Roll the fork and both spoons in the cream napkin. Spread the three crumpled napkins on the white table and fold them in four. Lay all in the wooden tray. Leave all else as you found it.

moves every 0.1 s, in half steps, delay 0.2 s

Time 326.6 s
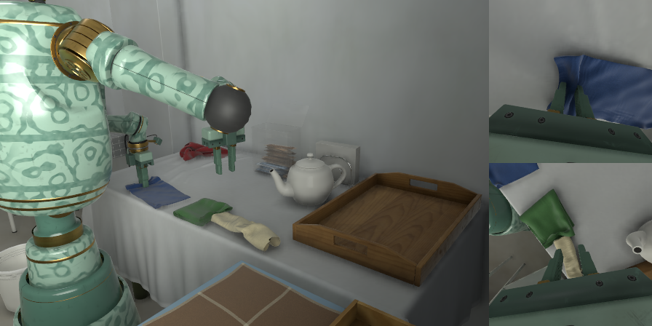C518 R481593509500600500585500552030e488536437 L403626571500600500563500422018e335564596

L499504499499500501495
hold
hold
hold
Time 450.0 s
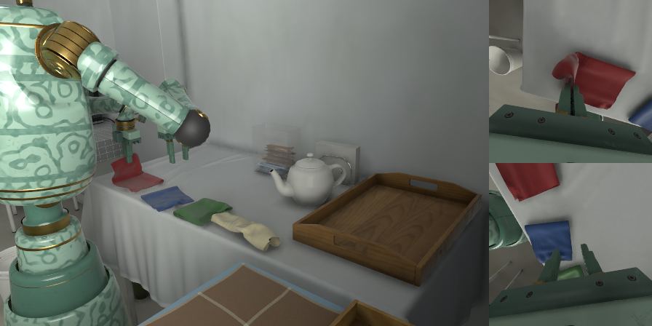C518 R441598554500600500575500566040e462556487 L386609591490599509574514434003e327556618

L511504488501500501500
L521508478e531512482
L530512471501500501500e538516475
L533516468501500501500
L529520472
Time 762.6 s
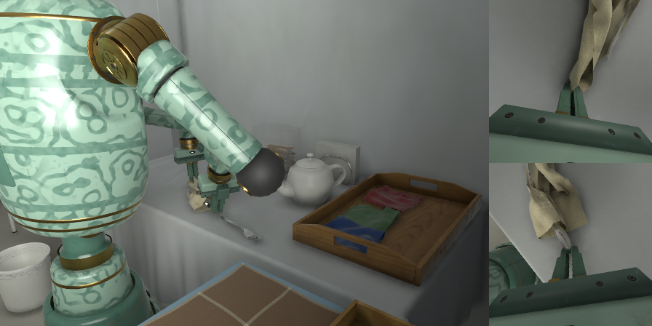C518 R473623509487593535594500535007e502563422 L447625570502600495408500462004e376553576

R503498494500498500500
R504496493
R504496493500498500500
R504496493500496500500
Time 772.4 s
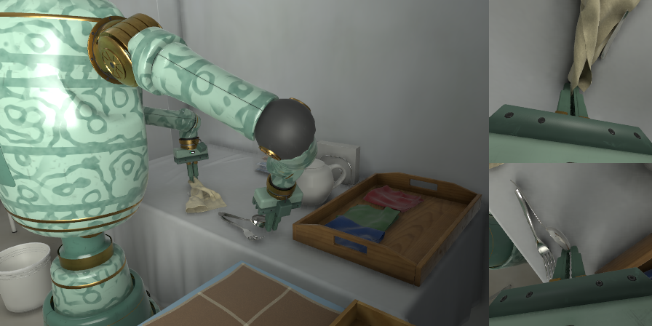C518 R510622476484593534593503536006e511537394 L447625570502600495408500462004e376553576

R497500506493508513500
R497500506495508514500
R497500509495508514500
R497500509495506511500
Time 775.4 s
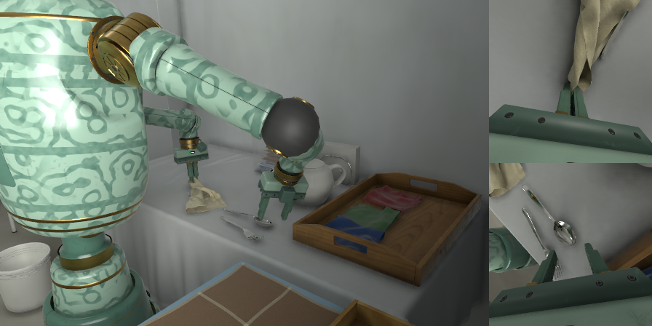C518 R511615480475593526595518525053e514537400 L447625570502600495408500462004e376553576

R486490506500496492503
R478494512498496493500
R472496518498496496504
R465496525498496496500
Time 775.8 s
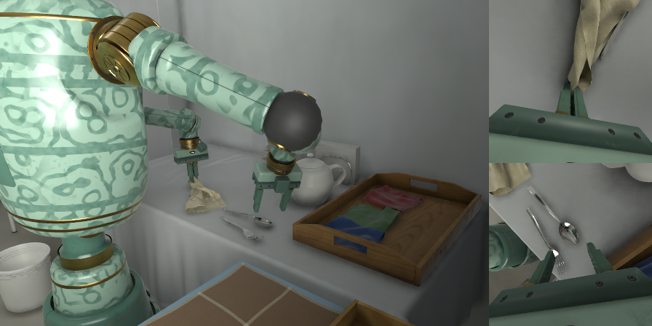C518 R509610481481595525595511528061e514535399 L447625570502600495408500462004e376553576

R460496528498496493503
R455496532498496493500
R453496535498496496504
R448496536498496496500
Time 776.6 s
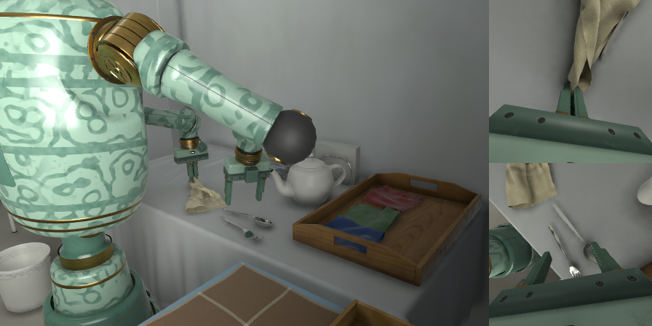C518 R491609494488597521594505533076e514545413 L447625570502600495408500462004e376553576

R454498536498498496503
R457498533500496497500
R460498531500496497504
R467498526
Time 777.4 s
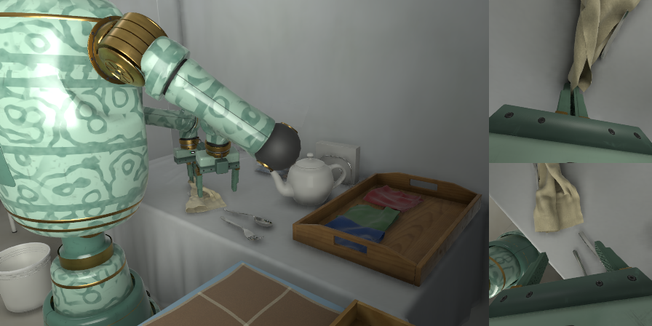C518 R474608508492598520593500536090e511555433 L447625570502600495408500462004e376553576

hold
hold
L500500500500500500512
hold
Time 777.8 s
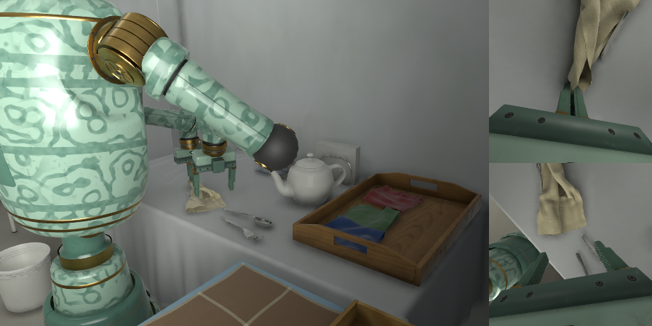C518 R472608509492598520593500536090e510555435 L447625570502600495408500462004e376553576

hold
hold
L499498499500500500512
hold
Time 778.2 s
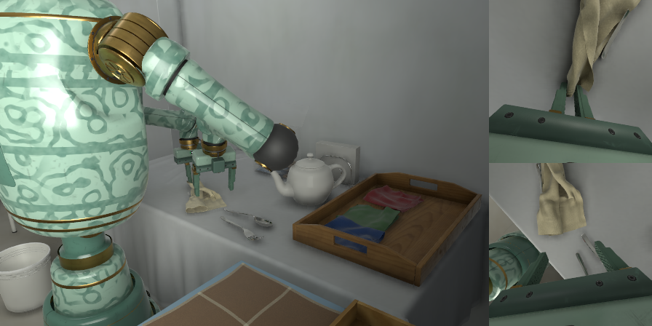C518 R472608509492598520593500536090e510555435 L447625570502600495408500462016e376553576

hold
hold
L500500500500500500512
hold
hold
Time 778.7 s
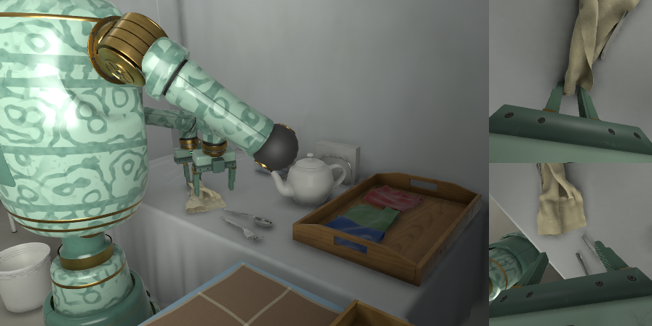C518 R472608509492598520593500536090e510555435 L447625570502600495408500462028e376553576

hold
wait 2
R500502503500498500494 L500488500500500500504
R503502508499496499487 L500476500500500500507
R507504513499494499500 L497464500
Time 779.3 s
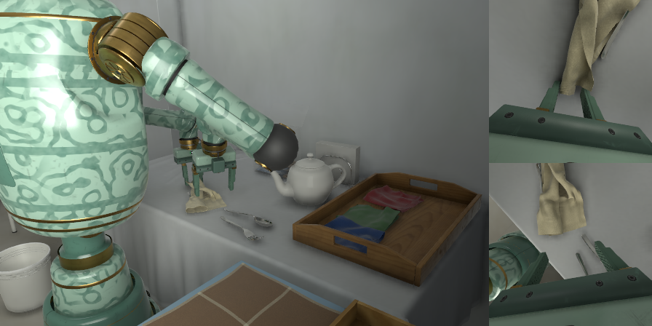C518 R472608509492598520593500536089e510555435 L447625570502600495408500462041e376553576

R510506515496492499493 L496456502500500500503
R512508520496490499500 L497454503
R515510522497490497494 L497460500500500500515
R516512524497490497500 L496468502500498500500
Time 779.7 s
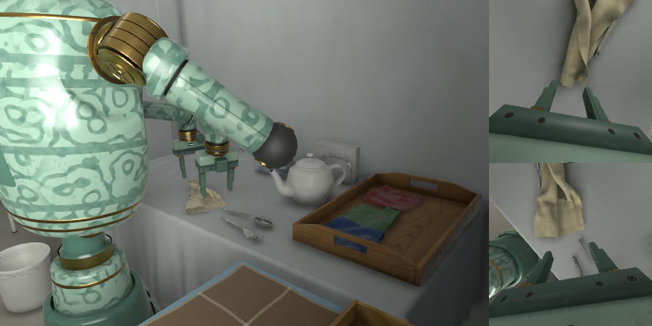C518 R474609512492598517591500541070e510555437 L447617570502600495408500462050e375550578

R513510524497488497493 L492474500497494500515
R513508521496490499500 L489478500494490497500
R512506520497492500493 L487482502494488497515
R509504514499494499500 L490486499494490497500
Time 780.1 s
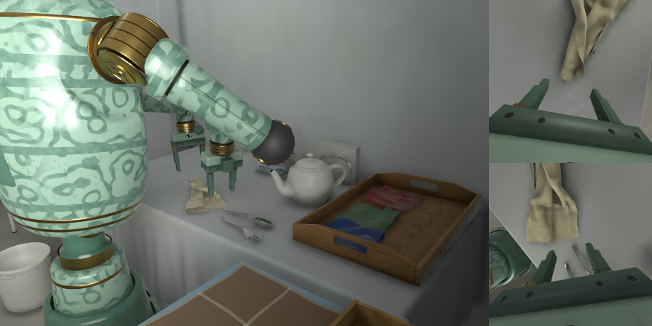C518 R477612517492599514587500549056e509555443 L446611570503600494409500459080e373547580

R506504508500496497500 L493490499496492499500
hold
R500500500500498500500
hold
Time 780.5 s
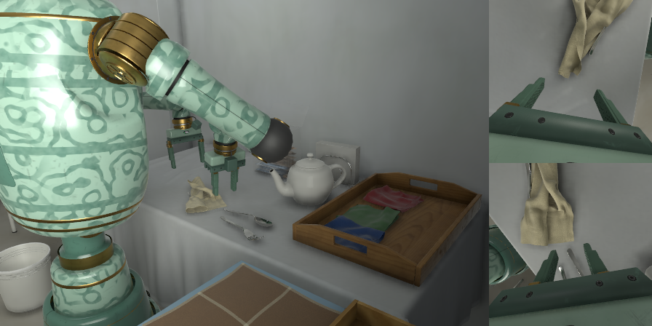C518 R479613520493599512585500552049e509555446 L444608570505599491412500453095e369546582

hold
L500502494500494500485
L498504487499486499470
L500508480499478499500
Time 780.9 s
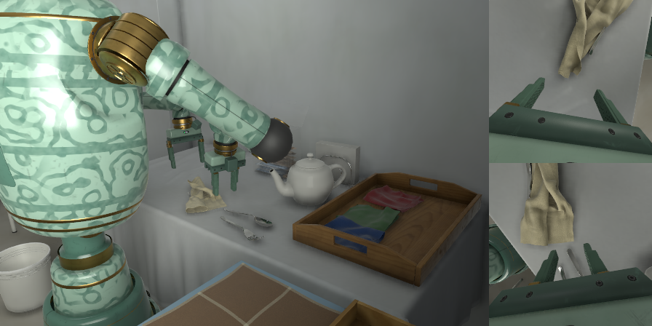C518 R479613520492599512585500553049e509555446 L444608570505599491412500452095e369546582

L499512475497472497485
L501514470497468497500
L501512473497468497485
L501510476496476499500
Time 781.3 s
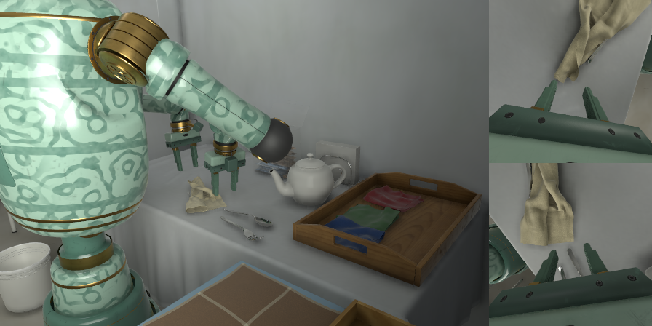C518 R479613520492599512585500553049e509555446 L444610566508599491422500438049e368547581

L500506483497484500500
L500502492500492500500
hold
hold
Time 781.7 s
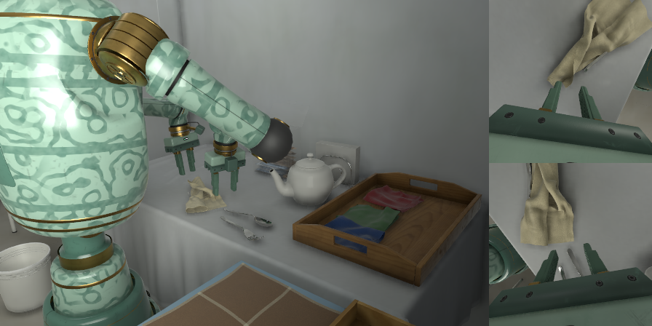C518 R479613520492599512585500553049e509555446 L444612562510599490433500426034e368549580

hold
R494506503499506499495 L503504497500500500497
R487512507494510497490 L506510494501498501495
R479522513490514496500 L507516490504500504500
R476528516489518495494 L508520489504500504500
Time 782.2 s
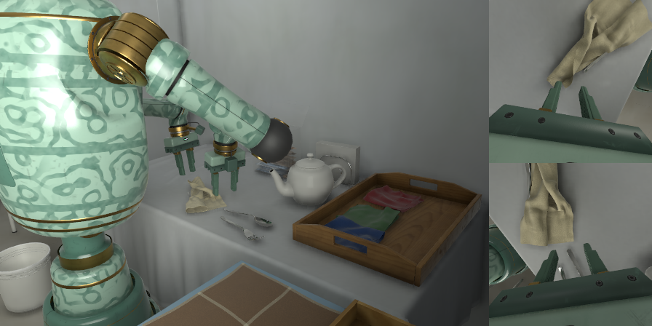C518 R478613520493599512586500551048e508555447 L444613561510599491433500425034e368550579

R478528515491516495500 L510522490504500504500
R485524510493512496500 L507522490
R490522504 L504522493501500501500
R494518503 L501520499501500501497
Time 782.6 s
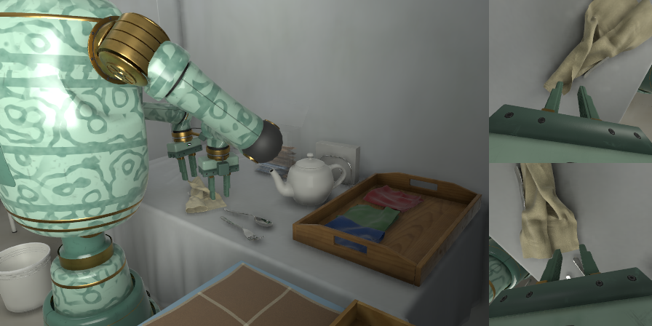C518 R474619523497600505591501541033e504558454 L446617559507600493434500425029e372552578

R499516501 L501518499
R500514500 L501516499
R500510500 L500512500
R499506499 L500508500
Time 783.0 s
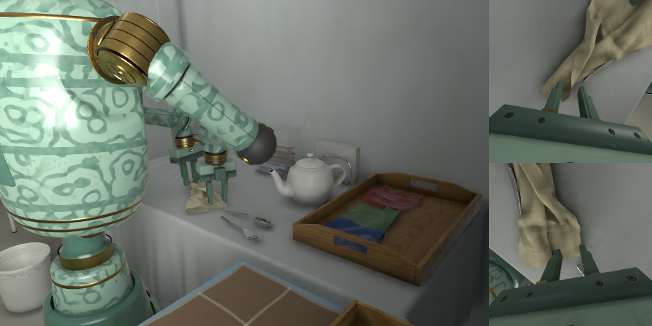C518 R473623524498600503592501539033e501559456 L447621558506600494434500425029e374554576

hold
hold
R500500500
hold
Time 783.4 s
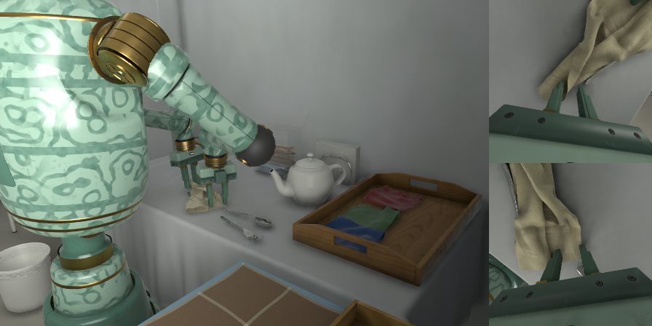C518 R473625524498600503592501539034e500560456 L447624558506600494434500425026e374555575

R500500500500500500497 L499500499500500500496
hold
R500500500500500500497
hold
R499500499500500500497 L500498500500500500497
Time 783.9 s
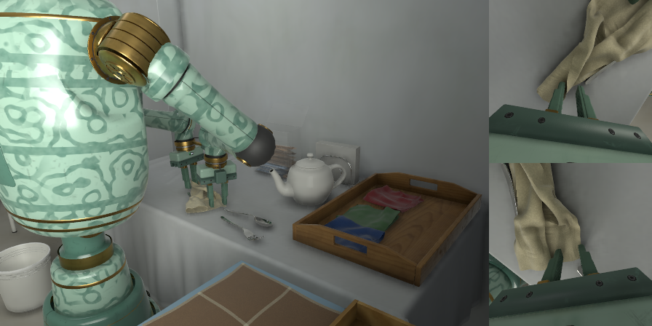C518 R473625524498600503592501539027e500560456 L447624558506600494434500425022e374555575

hold
hold
R500500500500500500497 L500500500500500500497
hold
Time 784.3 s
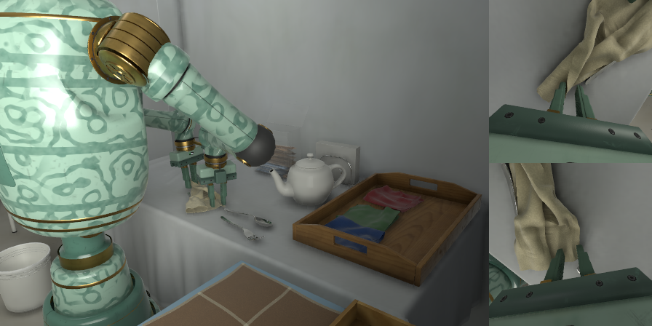C518 R473625524498600503592501539024e500560456 L447623558506600494434500425019e374555575

R500500500500500500497 L499500499500500500497
hold
hold
R499500499500500500497 L500498500500500500497
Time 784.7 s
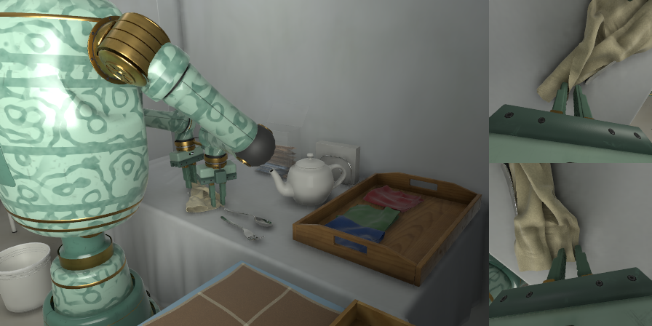C518 R473625524498600503592501539018e500560456 L447624558506600494434500425013e374555575

hold
R500500500500500500497
R500500500
hold
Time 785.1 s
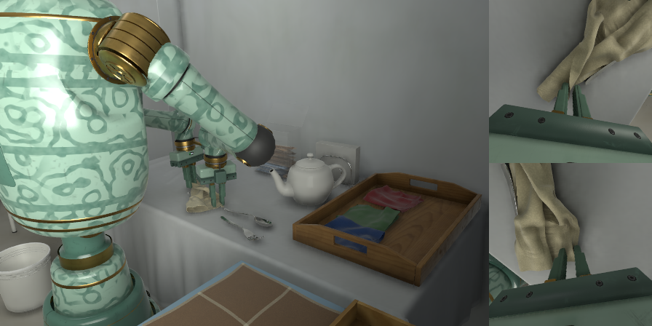C518 R473625524498600503592500539012e500560456 L447623558506600494434500425010e374555575

R500500500500500500497 L500500500500500500497
hold
hold
hold
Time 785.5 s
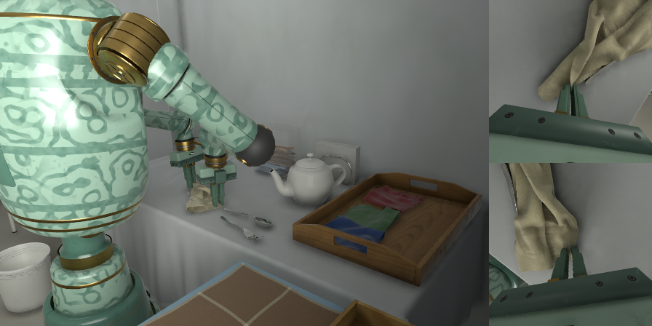C518 R473625524498600503592501539009e500560456 L447624558506600494434500425005e374555575

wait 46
R499500499500500500497 L499498499500500500497
hold
R499500499500500500505
L500500500
R500500500500500500497
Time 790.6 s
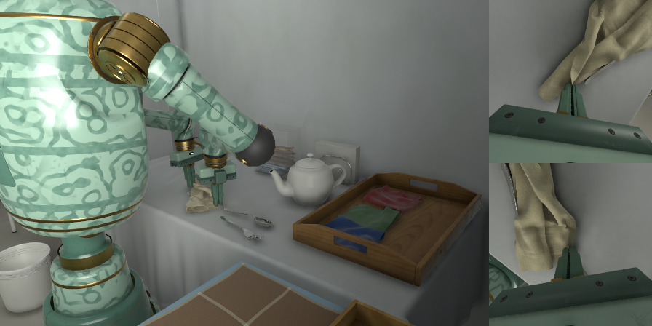C518 R473625524498600503592501539003e500560456 L447623558506600494434499425002e374555575

hold
L500498500500500500506
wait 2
R500500500501500499506
hold
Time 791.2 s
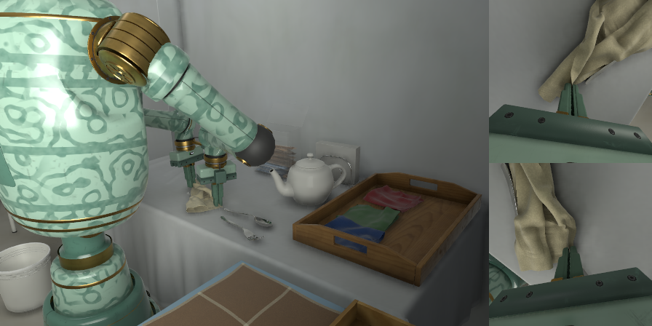C518 R473625524498600503592501539002e500560456 L447623558506600494434499425002e374555575

L499500499
hold
hold
hold
hold
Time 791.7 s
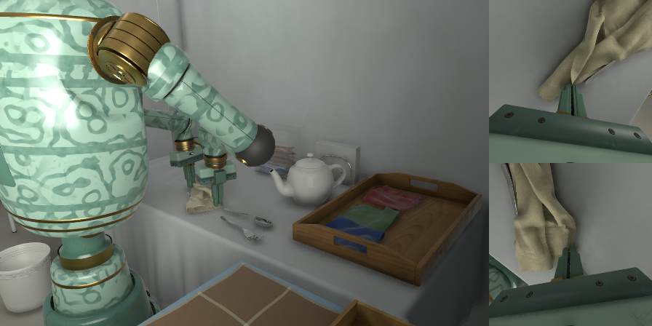C518 R473625524499600504592500539002e500560456 L447623558506600494434499425002e374555575

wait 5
R500494503500500500504 L500496503500500500504
R502490504 L502490507
R503482508 L500482511
R505476513 L500476514
R503470514 L499474516
R505468513 L496472513
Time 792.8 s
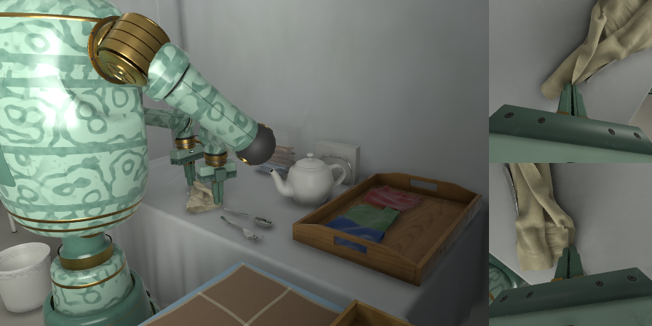C518 R473623525499600504592500539002e501559457 L447622560506600494434499425002e374554576

R505468513500498500500 L495470509
R505464513500494500500 L493464507
R503458511501490501500 L493460507
R505452513501486501500 L492456506500502500500
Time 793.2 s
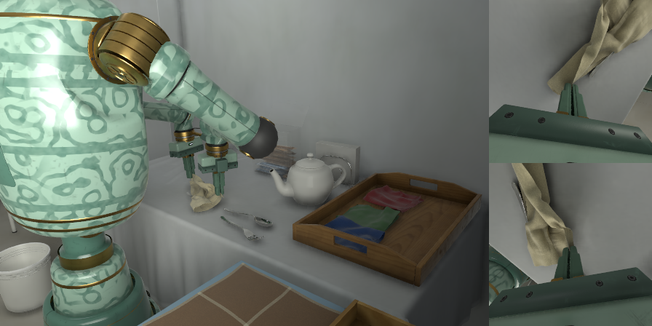C518 R474617528499600504592500539002e502556460 L446616563506600494434500425002e372551578

R505450513501482501500 L492452506
R503448511503478503500 L492452506500502500500
R503450511503478503500e509482508 L493452504500502500500e493482510
R503452511503480503500 L494454503499504501500
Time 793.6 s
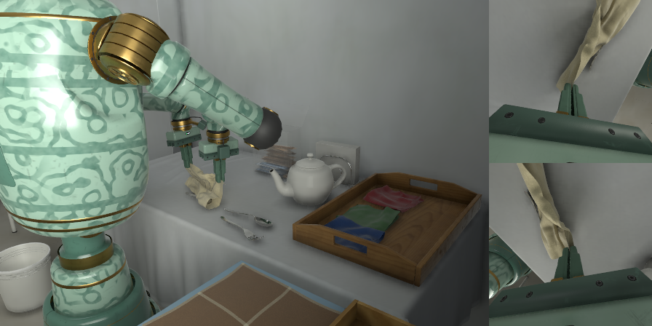C518 R475607531497600505588500548002e505552462 L445607564506600494433500426002e370546582

R503456511501480501500 L493458504
R503464508501482501500 L494466506500502500500
R502474504501488501500 L497476503
R500482503501492501500 L497484500
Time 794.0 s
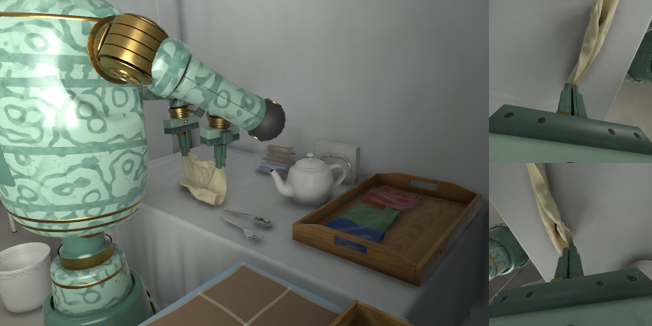C518 R476597533495600506579500561002e507547464 L443597565506600494432500427002e369541584

L499490499
hold
hold
hold
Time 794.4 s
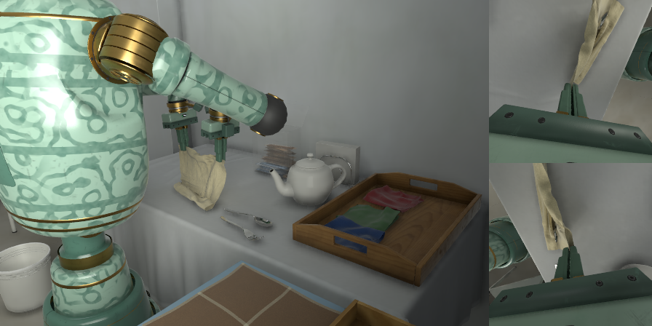C518 R476593534494600506575501567002e508545465 L443593566506600494431500427002e369539585

hold
hold
R499494499 L499494499
R497488497 L496488499
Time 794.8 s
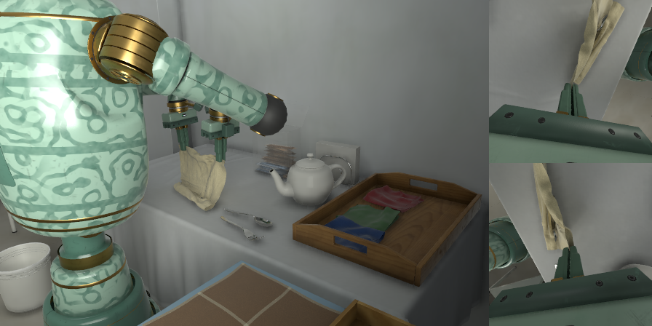C518 R476593534494600506575501566002e508545465 L443593566506600494431500427002e369539585

R496480496 L493480496
R493474493 L491474495
R490468493 L490470493
R490466493 L489466495
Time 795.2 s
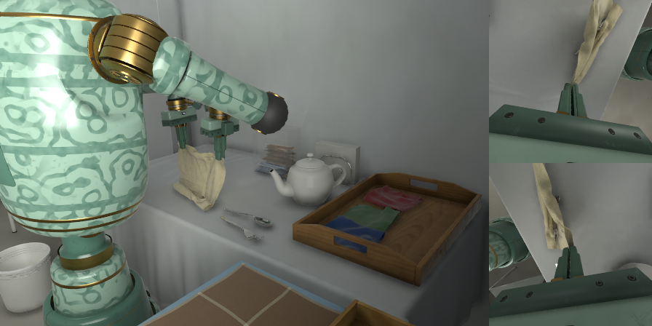C518 R476591534494600507575500566002e509544465 L442591566506600494431500427002e368538586

R490466493 L489466495
R491468492 L490468493
R491472492 L490472493
R491472492 L490472493
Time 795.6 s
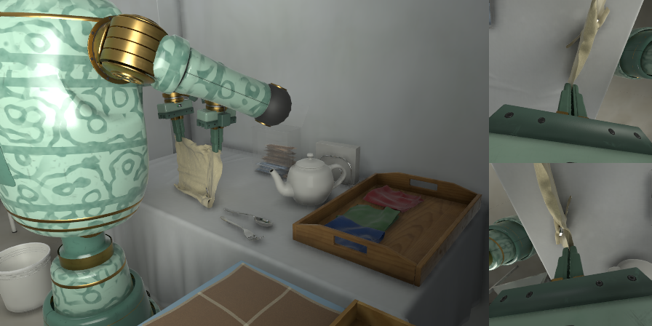C518 R474584533494600507575500566002e511539466 L440584565507600494431500427002e367534588

R491472492500498500500 L489474492
R491472492 L489472492
R490472490500498500500 L490470490
R490470490500496500500e503484506 L490470490
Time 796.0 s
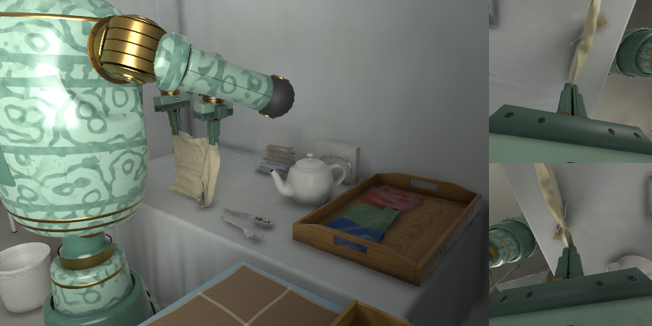C518 R472578531494600507574500567002e512535467 L438578563507600494431500427002e366530589

R489470492 L489472492
R489472492500498500500 L489474492
R490476490500496500500 L489476492
R491478492 L491478492
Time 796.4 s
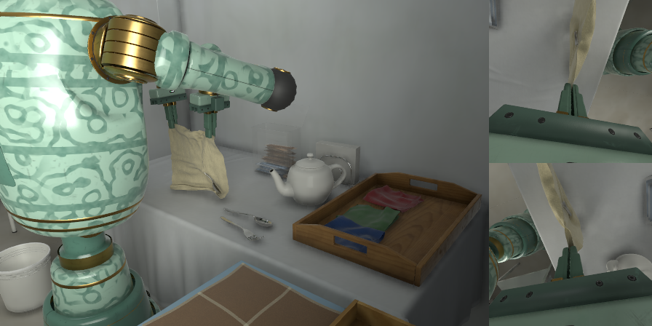C518 R470572529494600507573500568002e514531468 L436572561507600494431500427002e365526590

R493480493 L493480493
R494484494499498499500 L494484494
R496488496 L496488496
R497492497499498501500 L497492497
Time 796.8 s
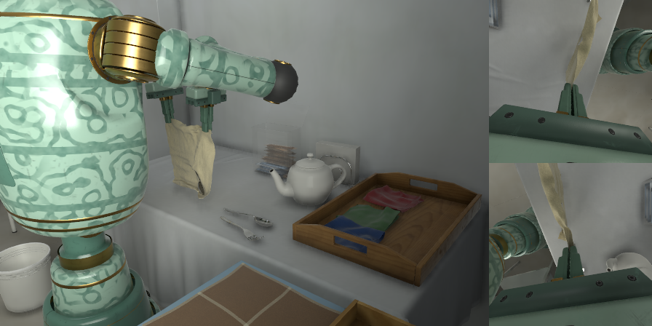C518 R468567528494600507572500569002e515527468 L434567560506600494431500427002e364522591

hold
R499498499 L499498499
hold
hold
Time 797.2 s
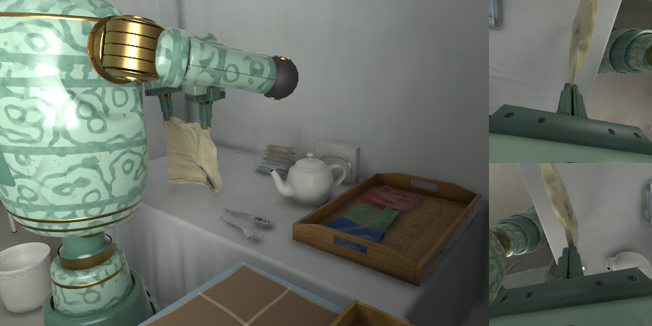C518 R468566527493600506571501570002e515526469 L433566560506600494431500427002e364521591

hold
hold
hold
hold
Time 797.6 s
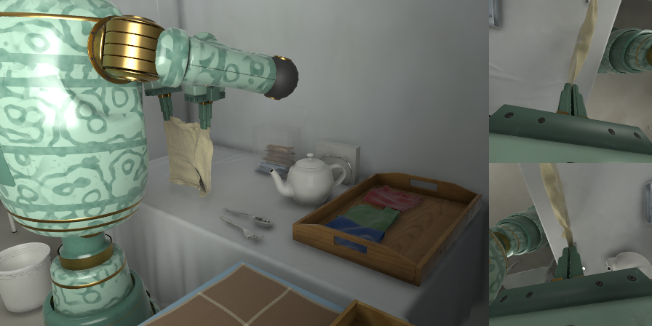C518 R467565527493600506571501570002e515526469 L433566560506600494431500427002e364521591

hold
hold
hold
hold
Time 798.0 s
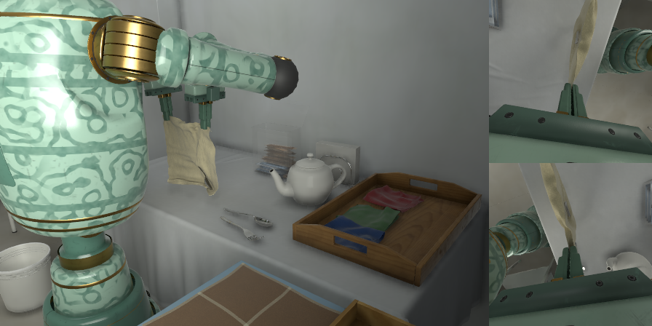C518 R467565527493600506571501570002e515526469 L433566560506600494431500427002e364521591

hold
hold
hold
hold
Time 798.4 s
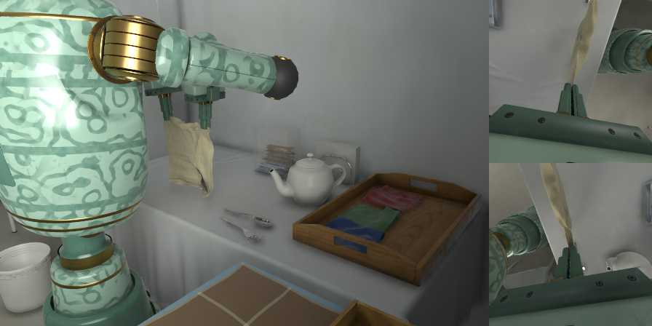C518 R467566527493600506571501570002e515526469 L433566560506600494431500427002e364521591

hold
hold
hold
hold
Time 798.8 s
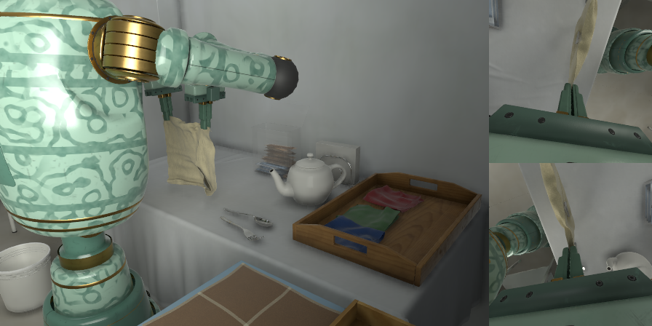C518 R467566527493600506571501570002e515526469 L433566560506600494431500427002e364521591

hold
hold
hold
hold
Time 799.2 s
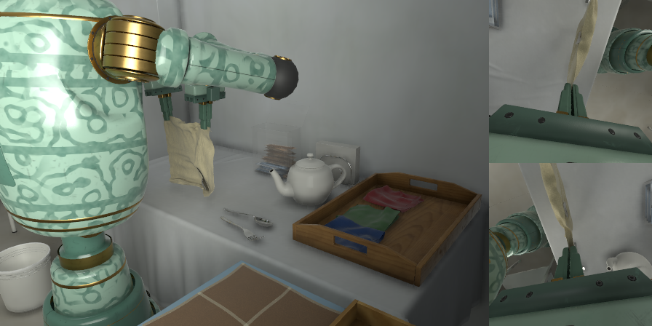C518 R467566527493600506571501570002e515526469 L433566560506600494431500427002e364521591

hold
hold
hold
hold
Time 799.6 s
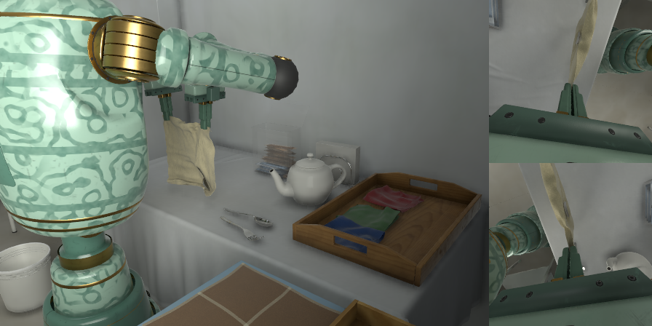C518 R467566527493600506571501570002e515526469 L433566560506600494431500427002e364521591

hold
hold
hold
hold
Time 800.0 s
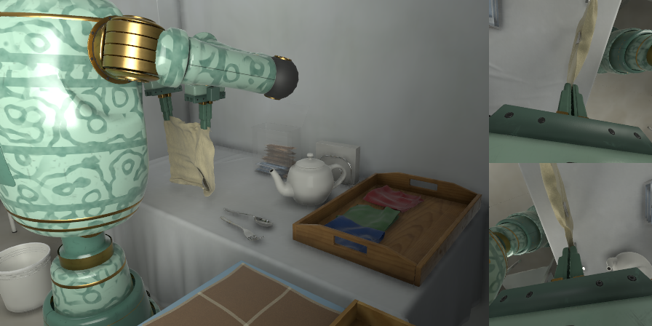C518 R467566527493600506571501570002e515526469 L433566560506600494431500427002e364521591

hold
hold
hold
hold
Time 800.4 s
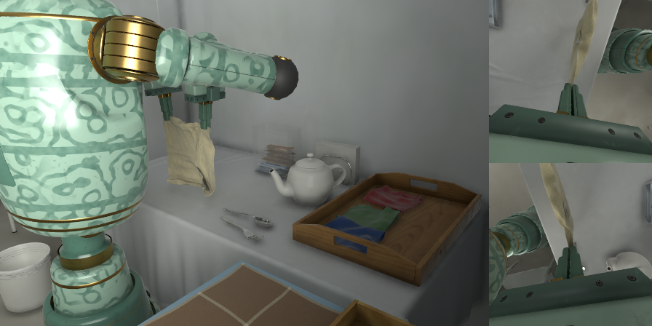C518 R467566527493600506571501570002e515526469 L433566560506600494431500427002e364521591

hold
hold
hold
hold
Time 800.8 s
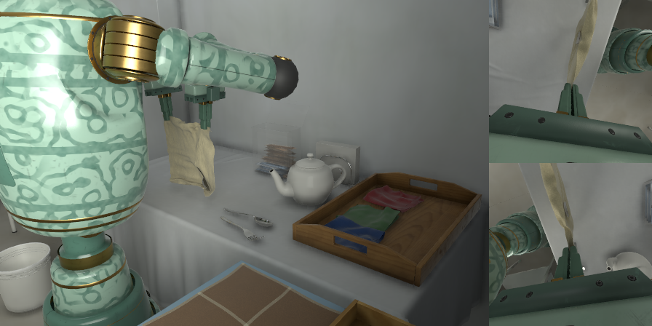C518 R467566527493600506571501570002e515526469 L433566560506600494431500427002e364521591

hold
hold
hold
hold
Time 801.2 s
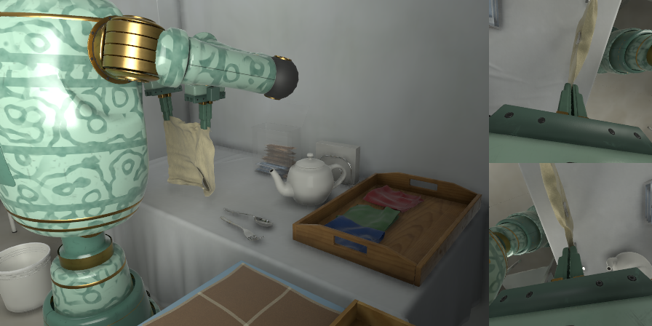C518 R467566527493600506571501570002e515526469 L433566560506600494431500427002e364521591

hold
hold
hold
hold
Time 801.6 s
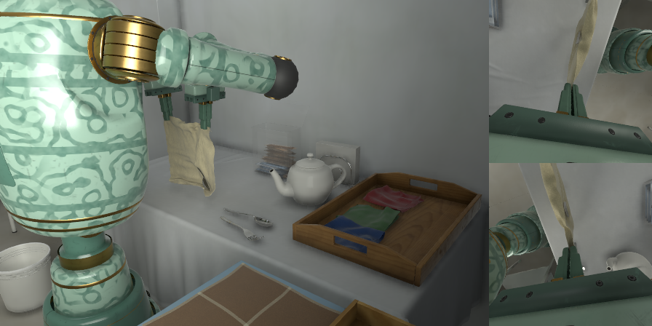C518 R467566527493600506571501570002e515526469 L433566560506600494431500427002e364521591

hold
hold
hold
hold
